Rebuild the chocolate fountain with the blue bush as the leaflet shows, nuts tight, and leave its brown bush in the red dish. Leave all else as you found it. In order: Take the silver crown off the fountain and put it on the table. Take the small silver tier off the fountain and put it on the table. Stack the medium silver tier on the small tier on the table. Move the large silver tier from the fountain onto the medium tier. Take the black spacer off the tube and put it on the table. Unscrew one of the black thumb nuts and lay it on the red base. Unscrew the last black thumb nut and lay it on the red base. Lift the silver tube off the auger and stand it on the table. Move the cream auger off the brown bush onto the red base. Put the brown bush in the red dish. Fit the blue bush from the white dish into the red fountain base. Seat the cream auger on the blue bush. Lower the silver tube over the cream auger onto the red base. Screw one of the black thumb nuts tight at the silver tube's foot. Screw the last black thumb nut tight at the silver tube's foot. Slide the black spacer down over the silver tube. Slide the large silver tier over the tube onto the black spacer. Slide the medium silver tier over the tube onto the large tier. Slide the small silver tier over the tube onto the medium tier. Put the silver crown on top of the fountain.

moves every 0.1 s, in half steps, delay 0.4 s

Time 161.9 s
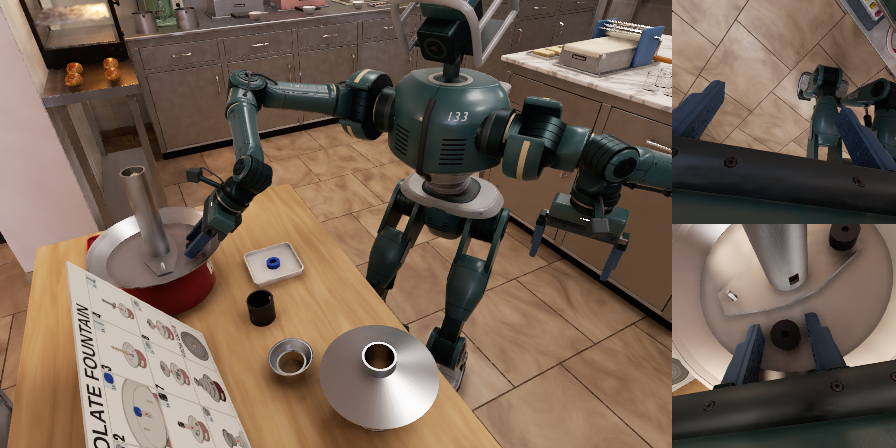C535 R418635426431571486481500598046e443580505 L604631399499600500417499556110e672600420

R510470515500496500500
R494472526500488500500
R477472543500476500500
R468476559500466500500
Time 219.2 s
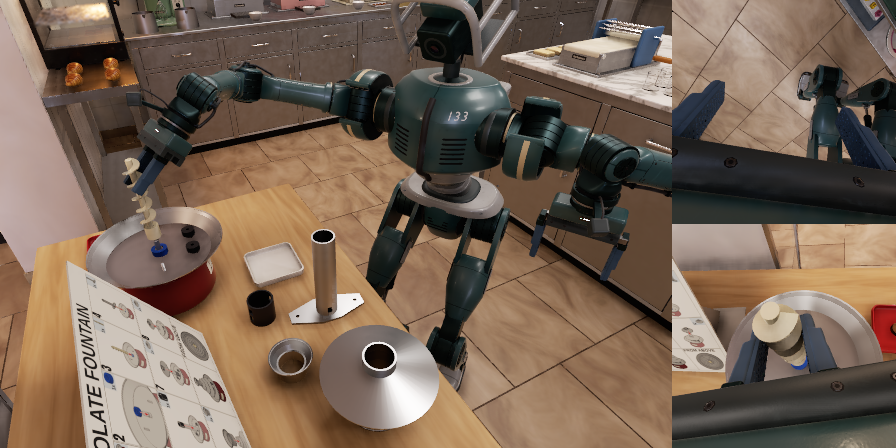C535 R400598424443564449434500575032e439581525 L604631399499600500417499556110e672600420

hold
R500504500
hold
hold
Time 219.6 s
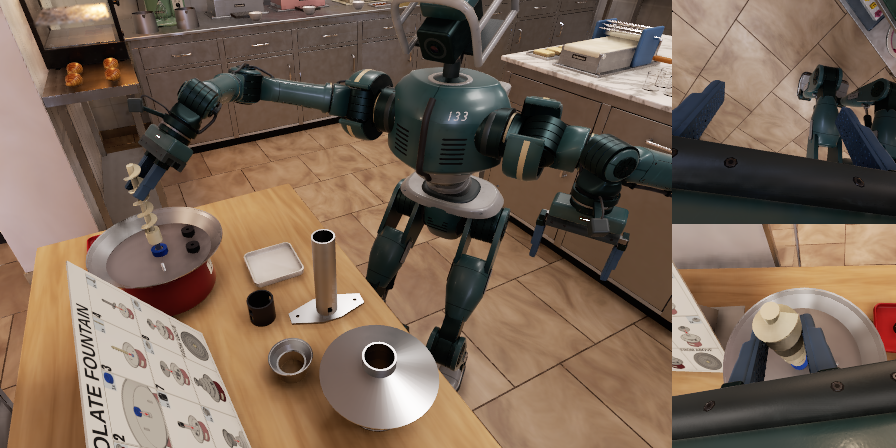C535 R400601424443564449434500575032e439582525 L604631399499600500417499556110e672600420

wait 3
R502498499
hold
hold
R500508500
R500518500
R500522500
R502516499
R502508499
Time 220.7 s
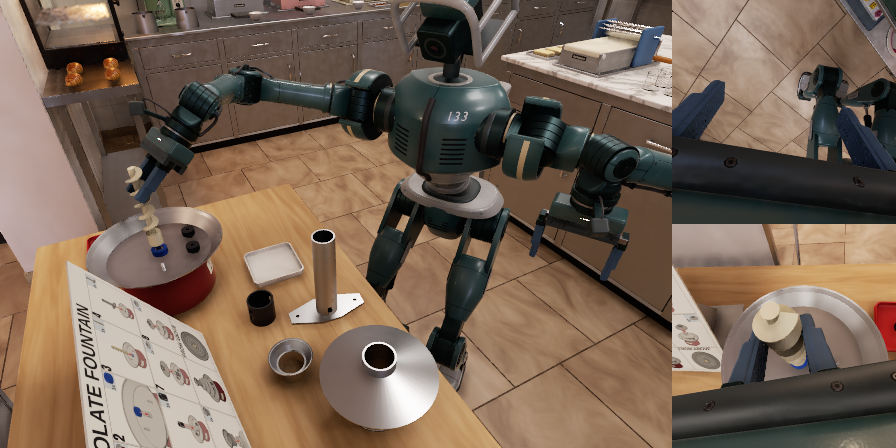C535 R400602424442564449434500575032e439583525 L604631399499600500417499556110e672600420

R499504498
hold
hold
R500502500500500500530
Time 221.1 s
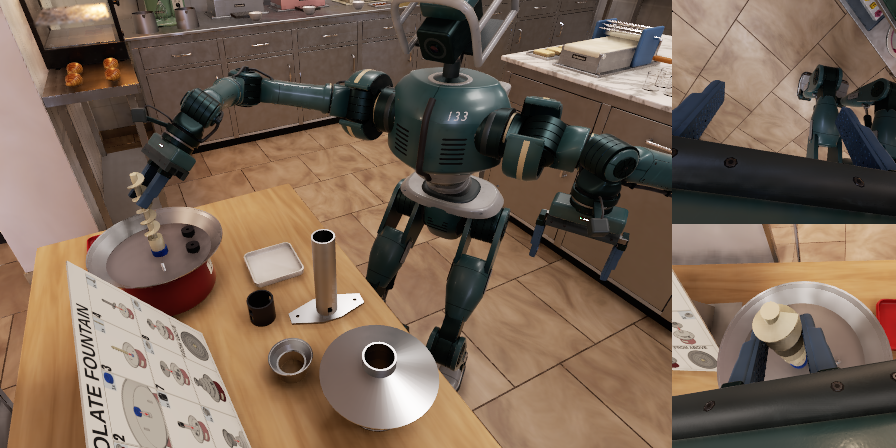C535 R400605424443564449434500575032e438584525 L604631399499600500417499556110e672600420

hold
hold
hold
R500498500
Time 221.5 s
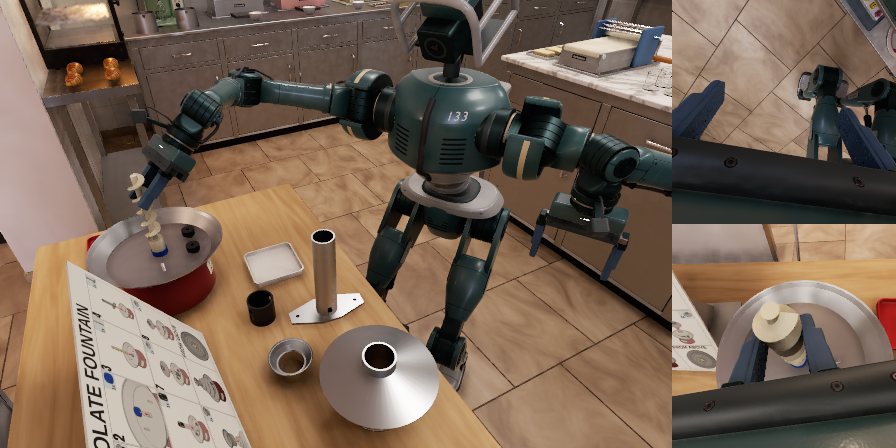C535 R400606424443564450434500575032e438584525 L604631399499600500417499556110e672600420

hold
hold
hold
R509490509
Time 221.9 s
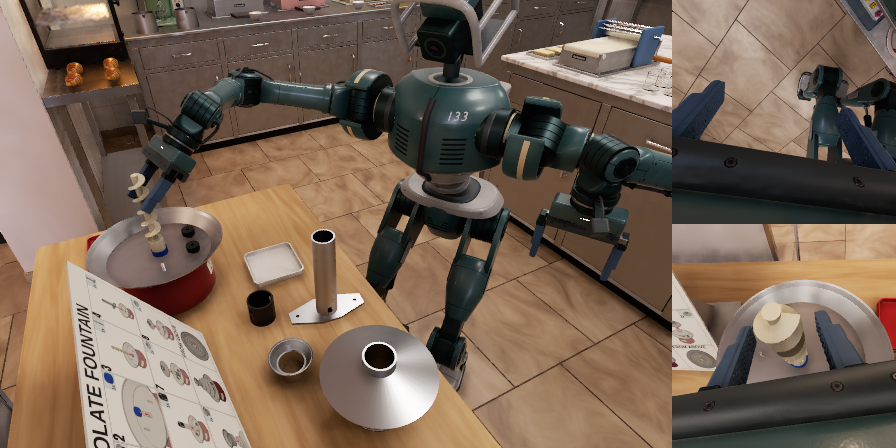C535 R400606424443564450434500575062e438584525 L604631399499600500417499556110e672600420

R522480517
R537482518500494500500
R550496516500484500500
R573516510499474498500
R594534505499466498500
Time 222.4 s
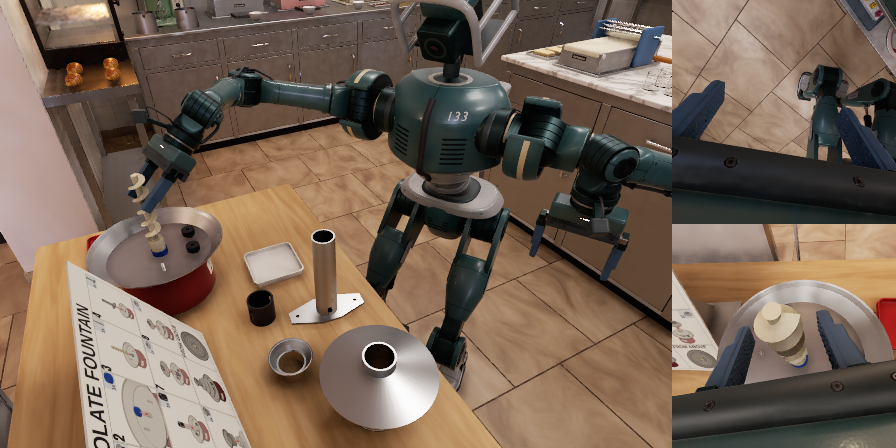C535 R401605424443565450434499575062e438584526 L604631399499600500417499556110e672600420

R604544502500462500500
R603546500500460500504e500514532
R601548497500458500500
R600548493502458499500
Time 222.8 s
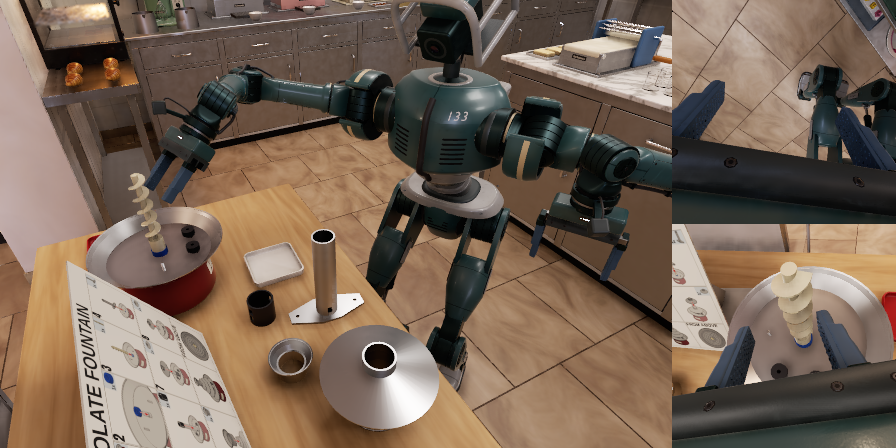C535 R412604428448564443426500568062e438585532 L604631399499600500417499556110e672600420

R601548487500460497500
R600546483499460498504
R596548476500460500500
R594548473502460499500e497506468
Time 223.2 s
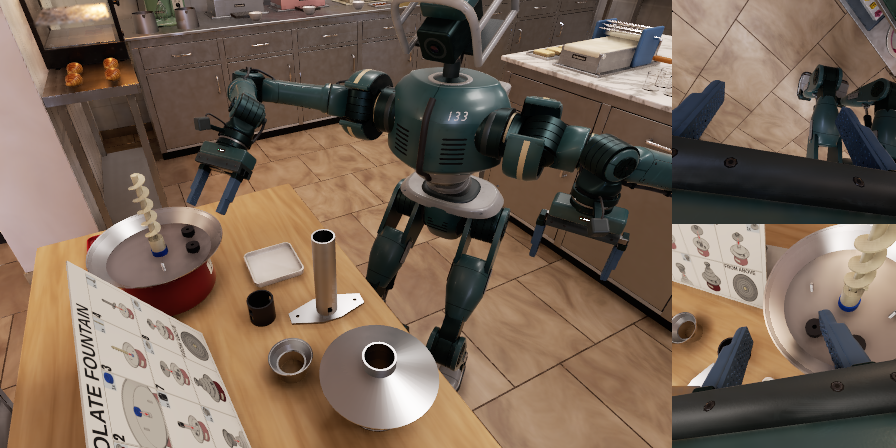C535 R433614428466564431410499544066e438588539 L604631399499600500417499556110e672600420

R595550475502460499500e498506462
R593548478499460498500e499510461
R594552485499458498500
R591550487499460498500
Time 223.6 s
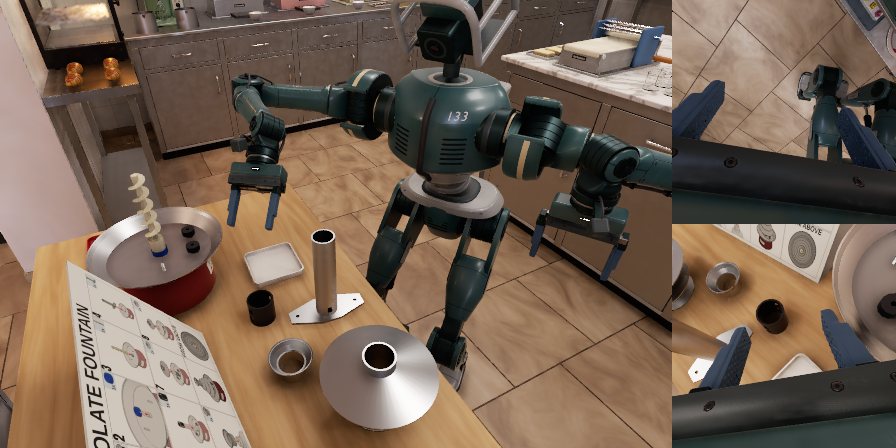C535 R452623425485564425402500520070e437592537 L604631399499600500417499556110e672600420

R576540490500468500500
R557528494500478500500
R529514499500488500500
R510506500
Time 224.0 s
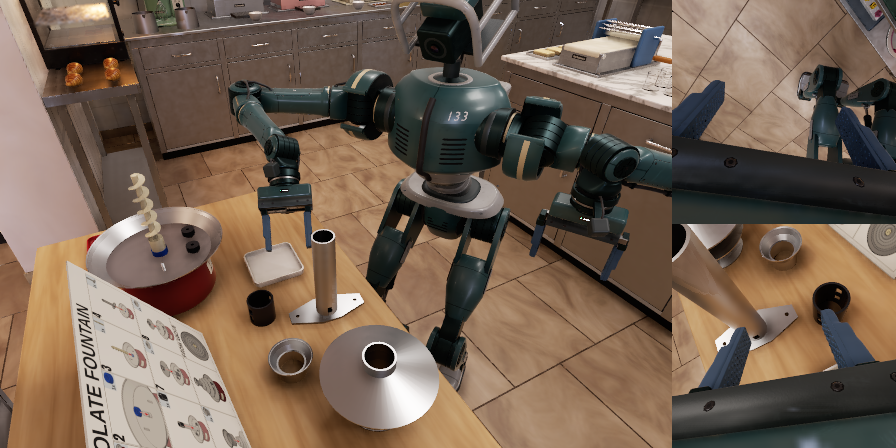C535 R474634419510564424401500486070e437594529 L604630399499600500417499556110e672600420

hold
R500500500
R499500498
R502510489
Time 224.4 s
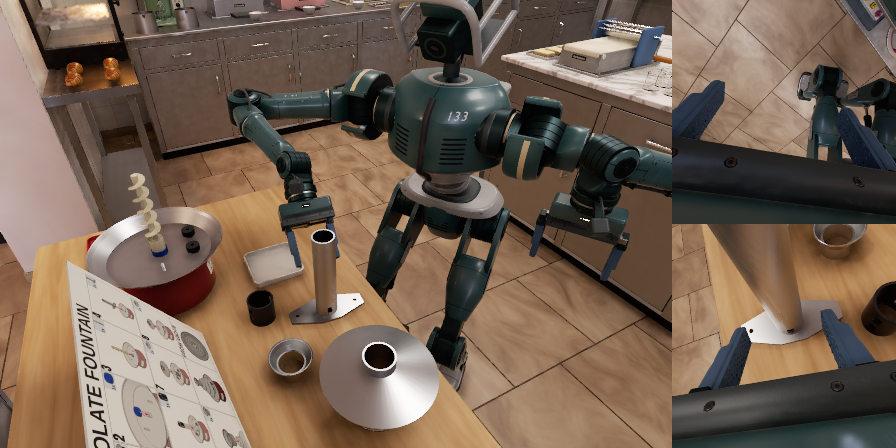C535 R487641418523564427405500469070e437597523 L604631399499600500417499556110e672600420

R507520478
R511528470e505508465
R513530466e504508458
R512530465
R510532466
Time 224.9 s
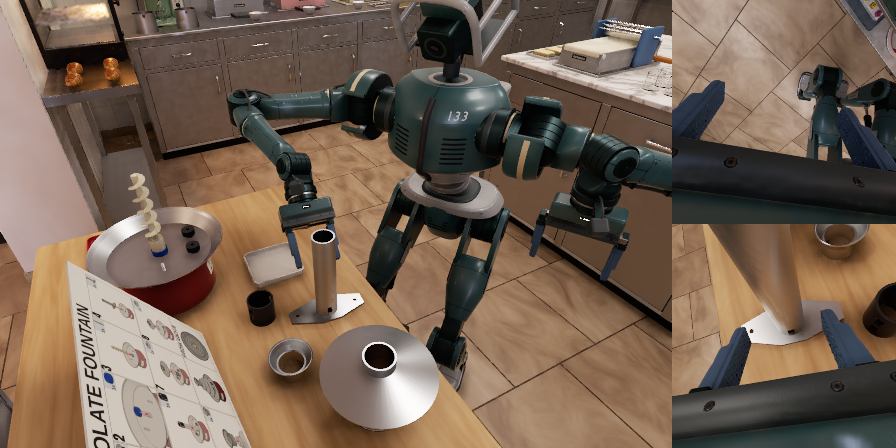C535 R487642417524564427405500469070e437597521 L604631399499600500417499556110e672600420

R509526471
R507520478
R504510488
hold
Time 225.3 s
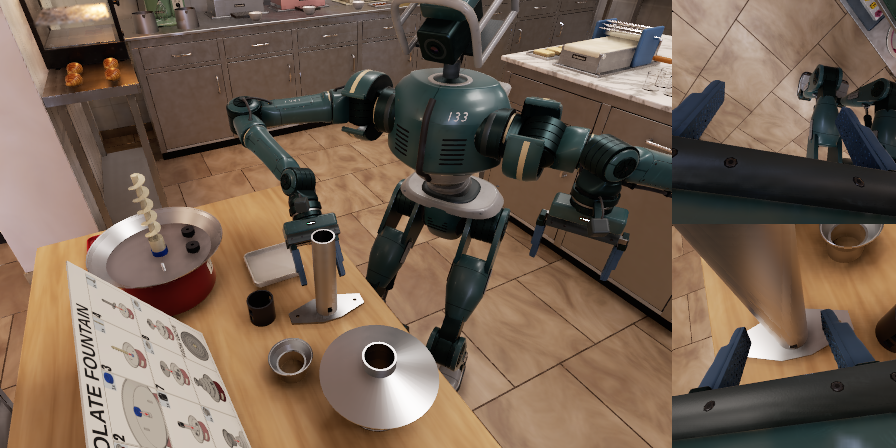C535 R489648410524564427405500469070e439600513 L604631399499600500417499556110e672601420

hold
R500500500500500500485
hold
hold
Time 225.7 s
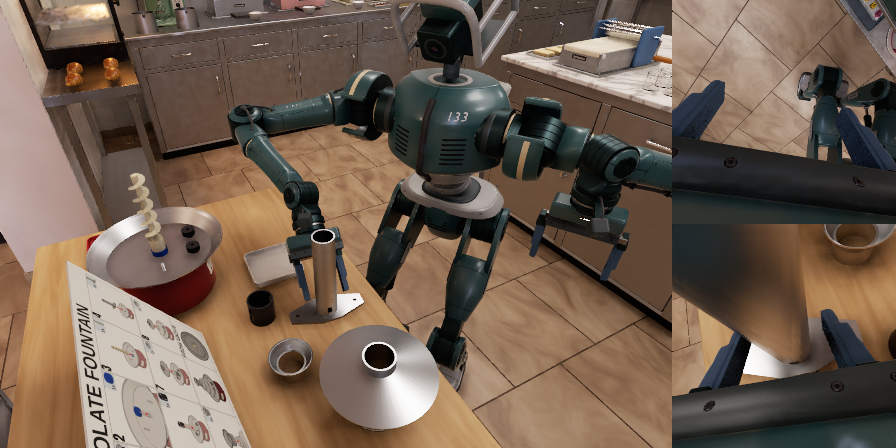C535 R491652405524564427405500469070e440603508 L604631399499600500417499556110e672601420

hold
R500500500500500500481
hold
hold
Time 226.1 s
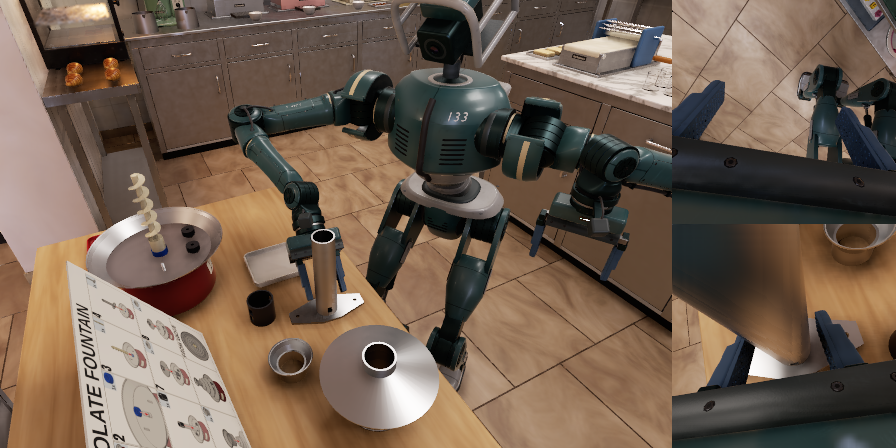C535 R491652405524564427405500469056e440603508 L604631399499600500417499556110e672601420

hold
hold
hold
R498478501500504500500
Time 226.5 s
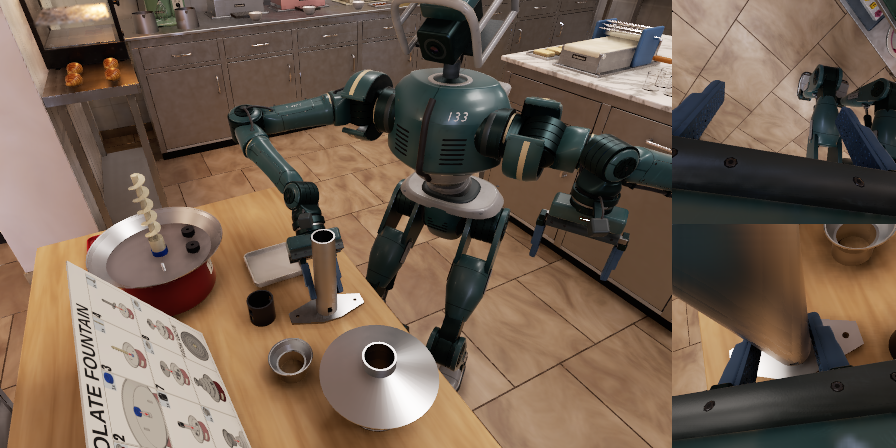C535 R491652405524564427405500469045e440603508 L604631399499600500417499556110e672601420

R496452501500508500500
R487416499499520498500e497464507
R478394503500530500500e499454506
R463384507498536501500e500450510
R451392510498538501500e500450514
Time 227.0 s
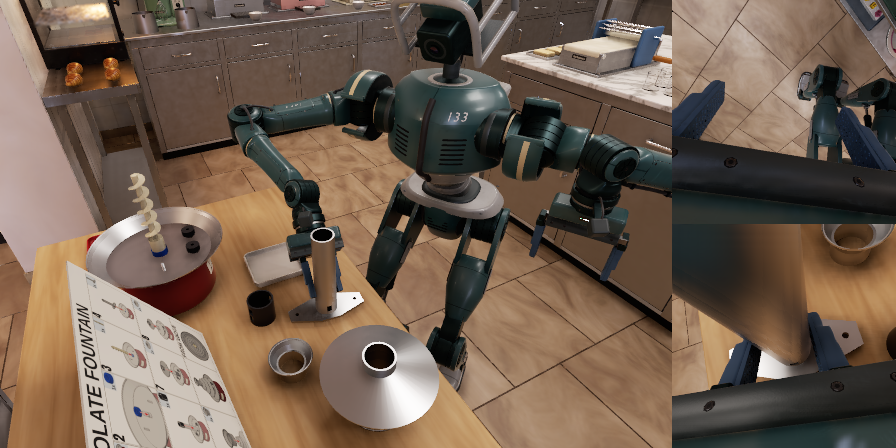C535 R490650405522565427404500471045e440602508 L604631399499600500417499556110e672601420

R435396512500540500500e501450519
R427400515500540500500e502452520
R419408518498540501500e504458519
R415414519498540501500e504462519
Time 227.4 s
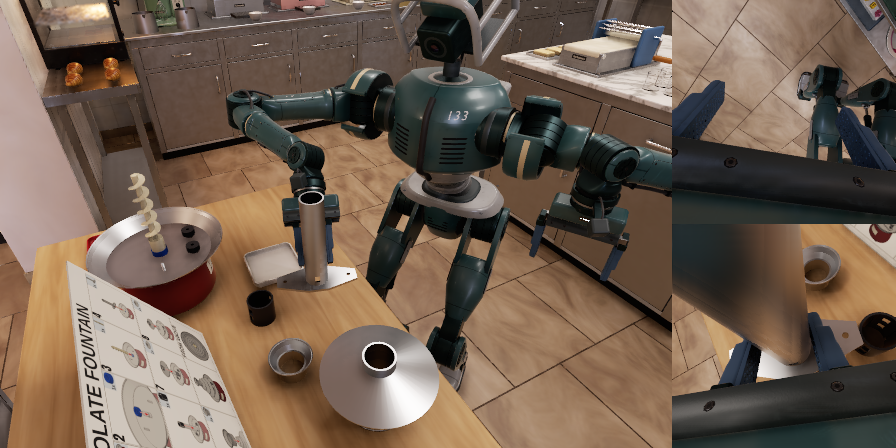C535 R485629406506565424400500492045e440594510 L604631399499600500417499556110e672600420

R411414516500540500500e506462515
R413414515500540500500e507464510
R413414515498540501500e510464503
R413414515500540503500e510466497
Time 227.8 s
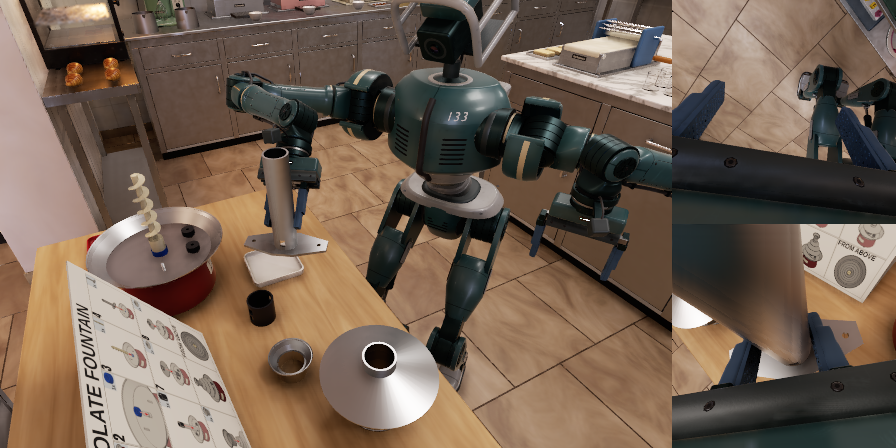C535 R469609410483564425402500521045e440584514 L604630399499600500417499556110e672600420

R410418515501540502500e514464492
R407422517500540500500e515466490
R401432519498538501500e513472491
R393444522500538503500e511478492
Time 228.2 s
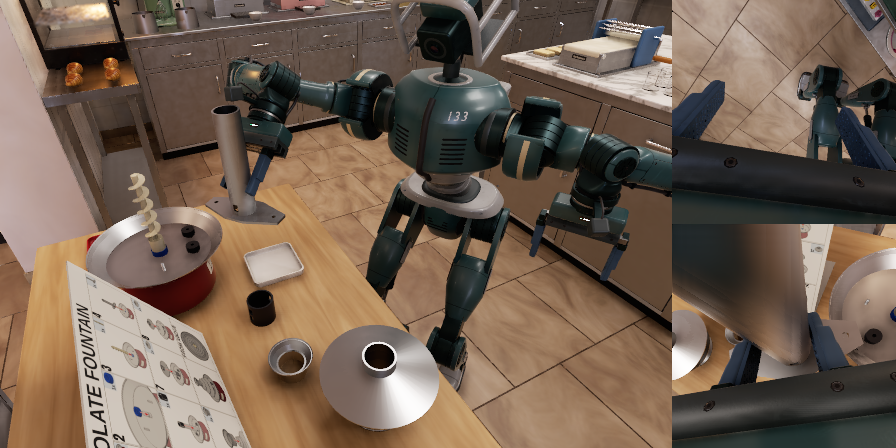C535 R450591413463564433413500549045e441576516 L604631399499600500417499556110e672600420

R390464524500536503500
R386480527500536503500
R388498528500534503500
R402510525498528501500
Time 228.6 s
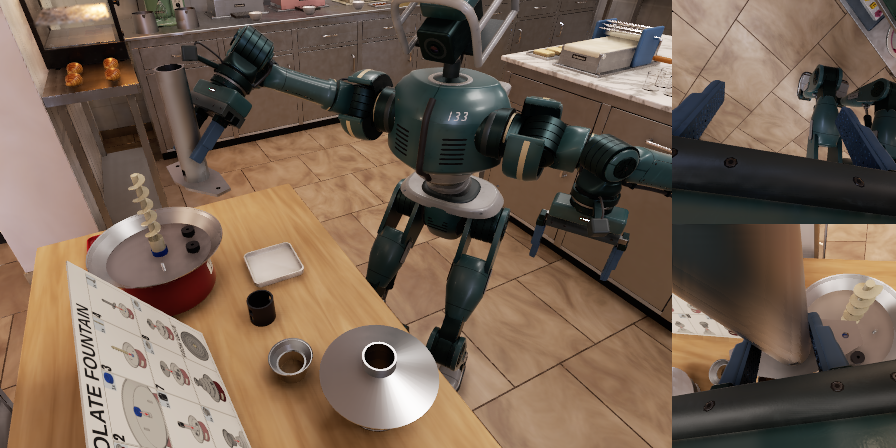C535 R430576417446565447430500571045e444569514 L604631399499600500417499556110e672600420

R435516519498520501500
R468518510501510502500
R491510501
R499502498
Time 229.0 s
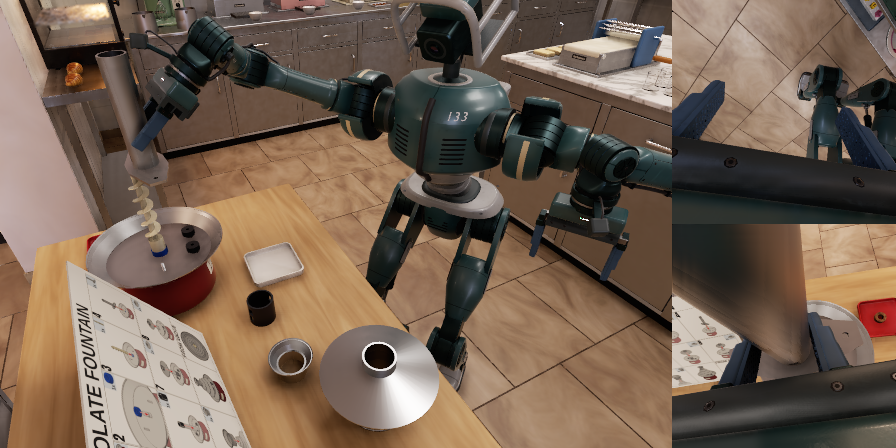C535 R409573422435565460448500585045e445568512 L604631399499600500417499556110e672600420

R502498499
hold
hold
R503504500
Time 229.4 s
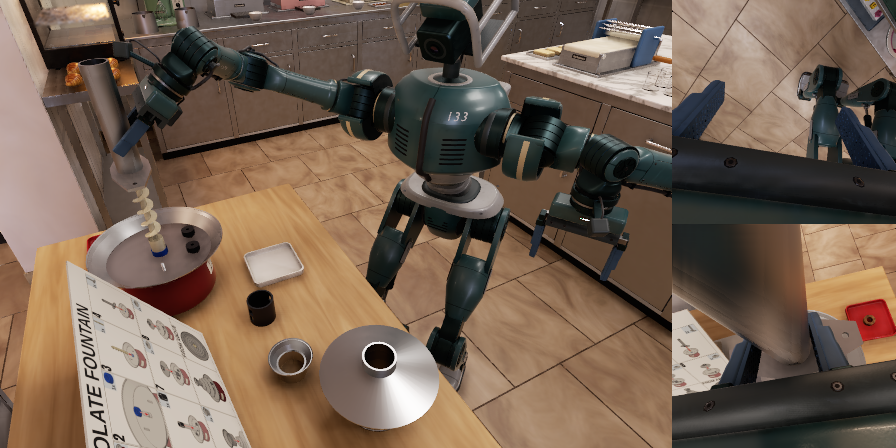C535 R400577425431565467456500590045e445570512 L604631399499600500417499556110e672600420

R503512500
R500516500
R500518500
R501532502
R501548502
R500564500
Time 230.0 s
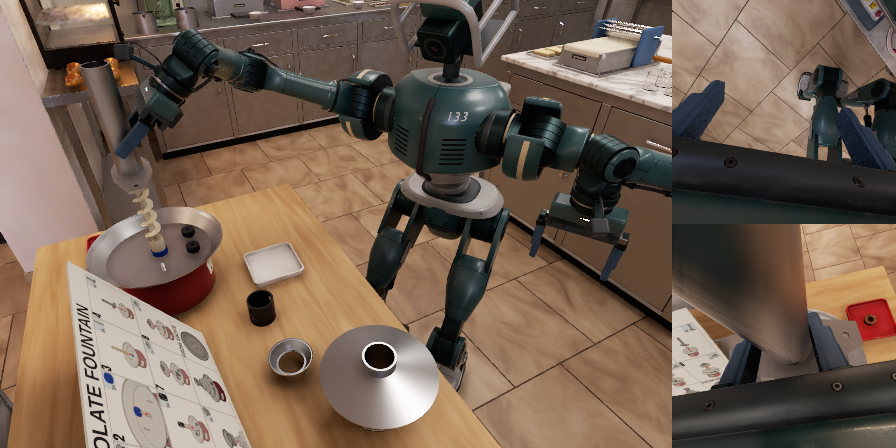C535 R400578424431564467456500590045e444571512 L604631399499600500417499556110e672600420

R503572500e489524515
R501574502e489526513
R501574502e491526511
R501576502e491528509
